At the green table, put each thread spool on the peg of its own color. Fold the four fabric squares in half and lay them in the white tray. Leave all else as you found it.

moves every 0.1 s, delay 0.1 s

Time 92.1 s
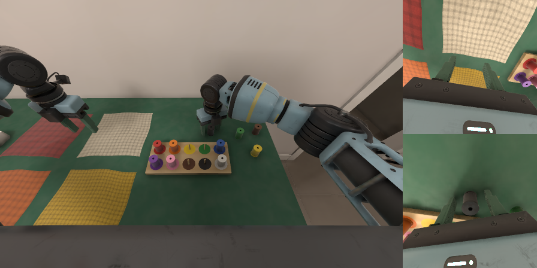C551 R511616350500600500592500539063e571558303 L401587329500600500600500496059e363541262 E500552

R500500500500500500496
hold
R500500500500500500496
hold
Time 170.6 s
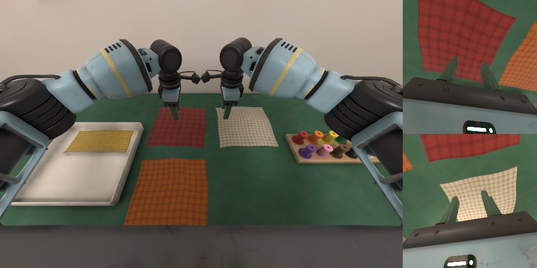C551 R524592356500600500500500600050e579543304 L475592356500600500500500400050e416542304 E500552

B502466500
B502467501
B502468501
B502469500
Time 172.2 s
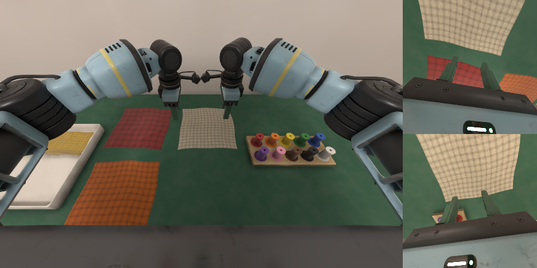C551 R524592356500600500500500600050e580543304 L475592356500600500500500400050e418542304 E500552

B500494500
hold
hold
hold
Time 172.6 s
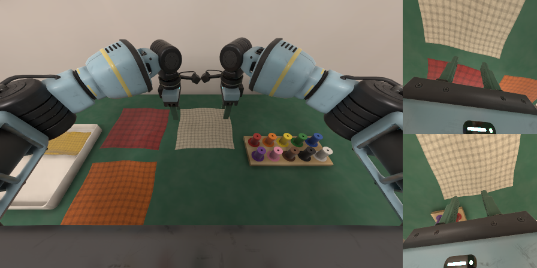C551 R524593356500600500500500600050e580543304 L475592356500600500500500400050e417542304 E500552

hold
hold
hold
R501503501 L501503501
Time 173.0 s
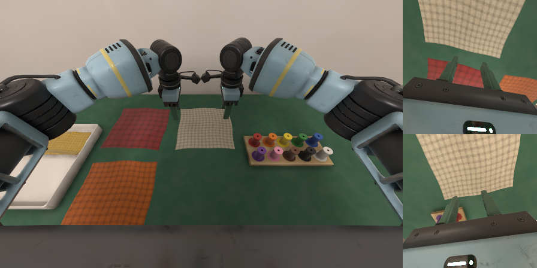C551 R524592356500600500500500600050e581543304 L475592356500600500500500400050e418542304 E500552

R503507503 L503507503
R505513505 L507512505
R507518506 L509516507
R508523507 L509522508500499500500
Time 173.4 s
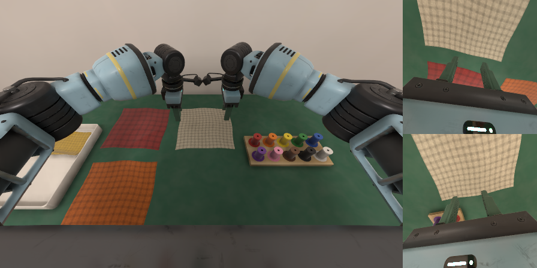C551 R526597357500600500500500600050e581544304 L478596357500600500500500400050e420544304 E500552

R508526508 L510525507
R505527506 L507527505
R504527503 L504526504500500500500
R502523502 L502522502
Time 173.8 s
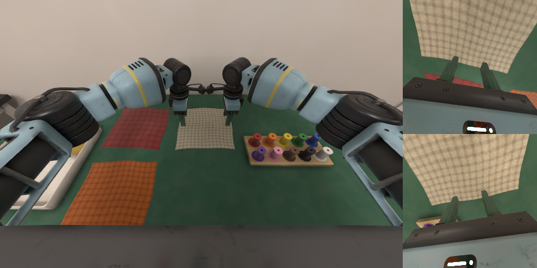C551 R529608360500600500500500600050e580550303 L481608360500600500501500400050e426549305 E500552

R500519501 L501518500
R500513500 L500513499
R500508500 L500509500
R500506500 L500506500
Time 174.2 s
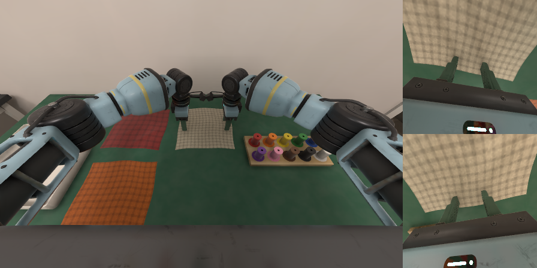C551 R529616360500600500500500600050e580554303 L481615360500600500501500400050e428553304 E500552

R500506500 L500505500
R500505500 L500505500
R500504500 L500505500
R500503500
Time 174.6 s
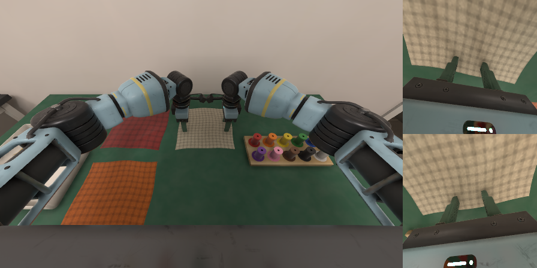C551 R529618360500600500500500600050e579556303 L481616361500600500501500400050e429555304 E500552

hold
hold
R500503500500500500495 L500504500499500500495
R500503500500500500490 L500503500499500500490
hold
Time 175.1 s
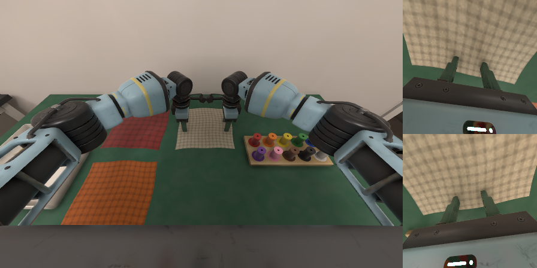C551 R529618360500600499500501600045e579556303 L481616361500600500501500400045e429555305 E500552

R500503501501500500497 L500503499499500500497
hold
hold
R500503501500500500496 L500503499499500500496
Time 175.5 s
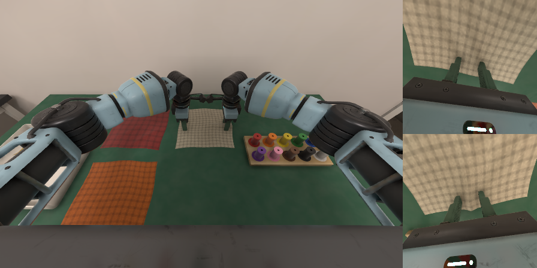C551 R529618360500600500500500600038e579556303 L481616361500600500501500400038e429555305 E500552

hold
R500503501501500500497 L500503499499500500497
hold
hold
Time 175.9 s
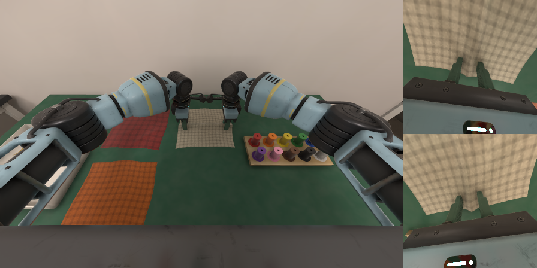C551 R529618360500600500500500600032e579556303 L481616361500600500501500400032e429555304 E500552

R500503501500500500496 L500503499499500501496
hold
L500503499499501500497
R500503501501500500494 L500503499499501500494
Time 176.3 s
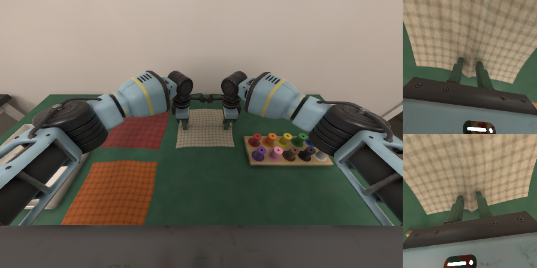C551 R529618360500600499500501600028e579556303 L482616361500600500501500400029e429555305 E500552

hold
R501503501500500500497 L500503499500500500497
Re501497500
L499503499499500500500
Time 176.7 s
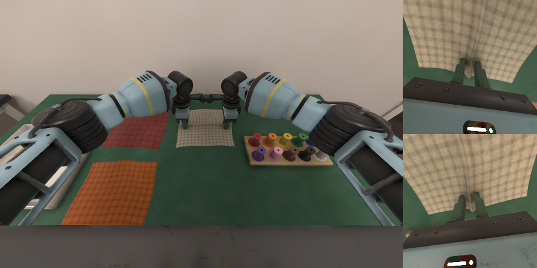C551 R529618360500600500499500600020e579556303 L482616361500600501500501400020e429555304 E500552

Le500497501
hold
hold
R501503501501500500496 L500503499499500500496
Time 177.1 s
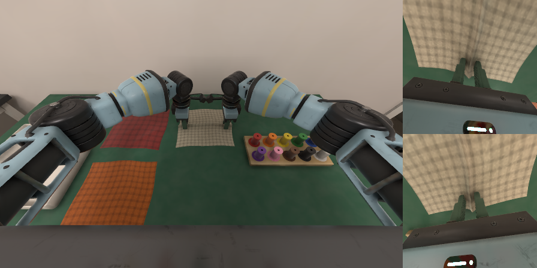C551 R529618360500600499499501600020e579555303 L481616361500600501500501400020e429554305 E500552

hold
hold
R501503502500500500497
R501503502500500500492 L500503500499500500492
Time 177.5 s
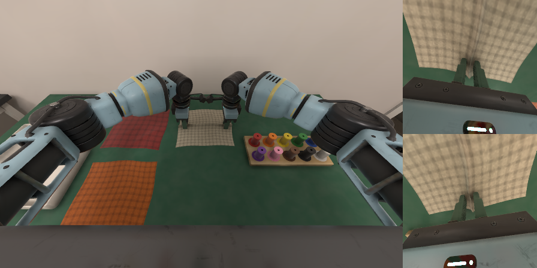C551 R529618360500600500499500600017e580555303 L481616361500600500500500400017e429554305 E500552

R501503502501500500493 L500503500499500500492
L500503499500500500495
R500503501500500500495
hold
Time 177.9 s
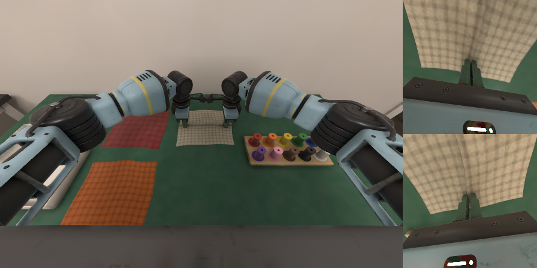C551 R529618360500600500499500600006e580555303 L482616361500600501500501400002e429554305 E500552

hold
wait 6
R501501501 L499501499
R501498501 L499498499
R500493500 L500494500
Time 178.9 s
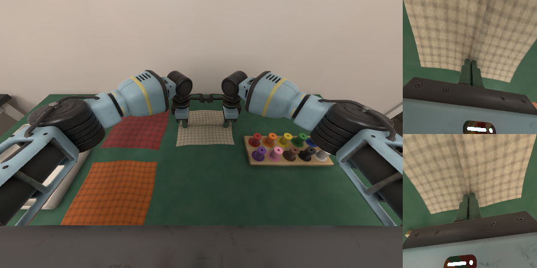C551 R529617360500600500499500600002e579555303 L481616360500600500500500400002e428553304 E500552

R500488500 L500489500
R501485500 L500485500
R500483500 L500483500
R500480500 L500481501
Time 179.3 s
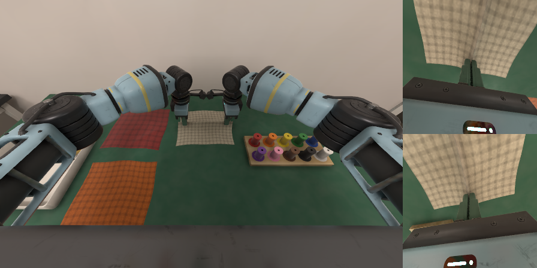C551 R529612360500600500499500600002e580553303 L481611360500600500500500400002e428552305 E500552

R500478500 L500479500
R500477500 L500477500
R500476500 L499476500
R500476500 L500477500
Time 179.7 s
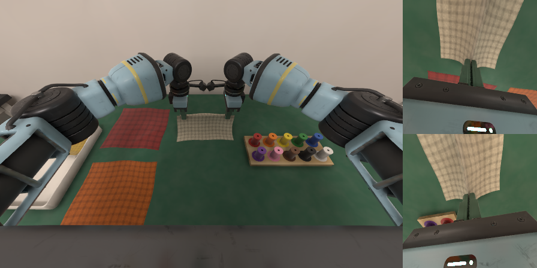C551 R529602360500600500499500600002e581548304 L481601360500600500500500400002e427547305 E500552

R500477499e501484501 L500477500
R500476500e501485500 L500477500
R500476500e498489501 L500476500
R500477500e498489501 L500477500
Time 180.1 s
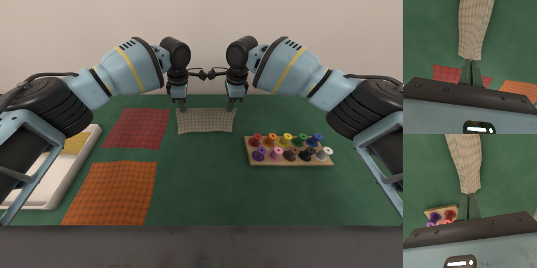C551 R529591360500600500499500600002e581542304 L481591360500600500500500400002e427542306 E500552

R500477500e498488501 L500479501
R500479500e499489500 L500481501
R500482500 L500482500
R500485500 L500485500
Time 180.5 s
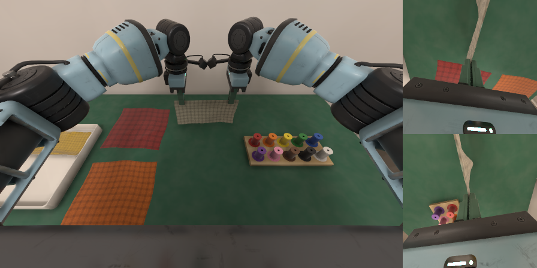C551 R529582360500600500499500600002e581537304 L481582361500600500500500400002e427537306 E500552

R501488500 L500488500
R501491500 L500492500
R500494500 L500495500
R500497500 L500497500
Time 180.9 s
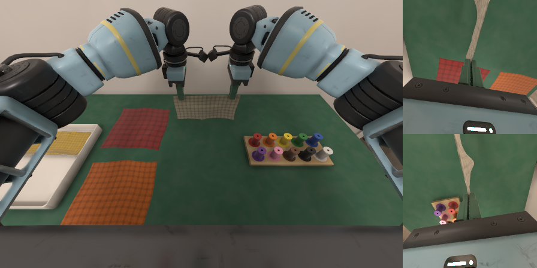C551 R529577360500600500499500600002e580535304 L481577361500600500500500400002e428534306 E500552

hold
hold
hold
hold
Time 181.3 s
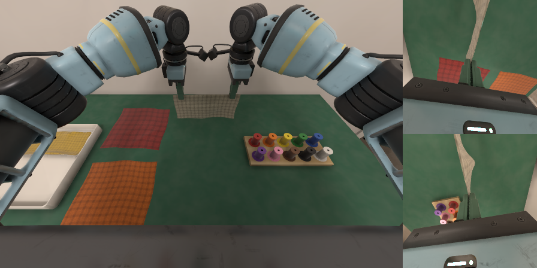C551 R529576360500600500499500600002e580534304 L481576361500600500500500400002e428534306 E500552

hold
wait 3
B500501500
B500503500
B499505500
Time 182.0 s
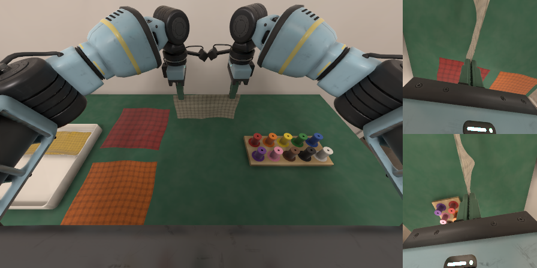C551 R529576360500600500499500600002e580534304 L481576360500600500500500400002e428534306 E500552

B499508500
B499510500
B499512500
B498514500
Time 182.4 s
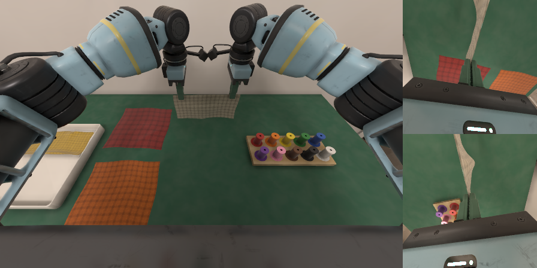C551 R529576360500600500499500600002e580534304 L481576361500600500500500400002e428534306 E500552

B498516500
B498518500
B498520500
B497522500
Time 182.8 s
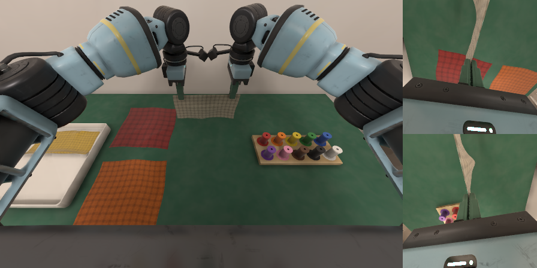C551 R529576360500600500499500600002e580534304 L481576361500600500500500400002e428534306 E500552

B497523500
B497525500
B497527499
B497529499
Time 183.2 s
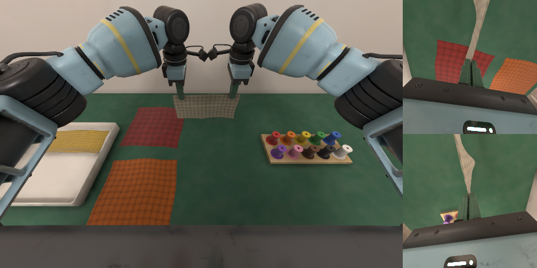C551 R529576360500600500499500600002e580534304 L481576361500600500500500400002e428534306 E500552

B497530500
B496532500
B496533500
B496534500
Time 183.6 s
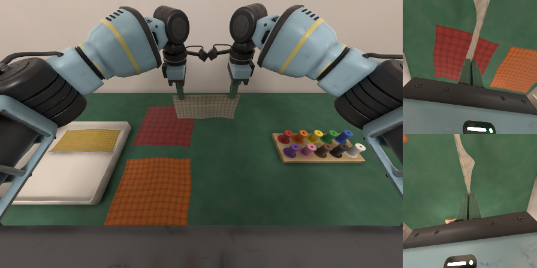C551 R529576360500600500499500600002e578534304 L481576360500600500500500400002e426534305 E500552

B496535500
B496536500
B496537500
B496538499
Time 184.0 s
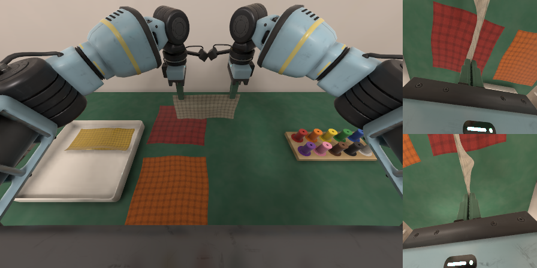C551 R529576360500600500499500600002e580534304 L481576360500600500500500400002e428534306 E500552

B496538499
B496538500
B495539500
B495540500
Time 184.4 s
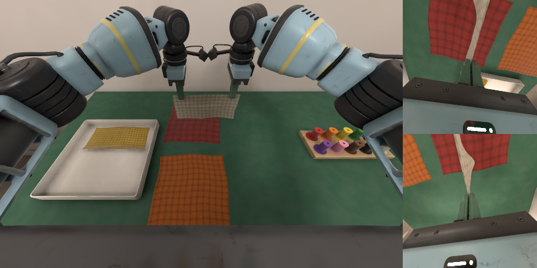C551 R529576360500600500499500600002e578534304 L481576361500600500500500400002e426534305 E500552

B495540500
B496540500
B496539500
B496539500
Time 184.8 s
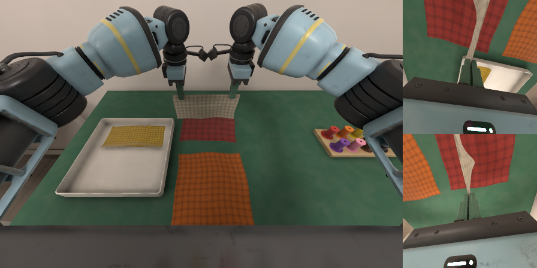C551 R529576360500600500499500600002e580534304 L482576361500600500500500400002e428534306 E500552

B495538499
B495538499
B496538500
B496537500
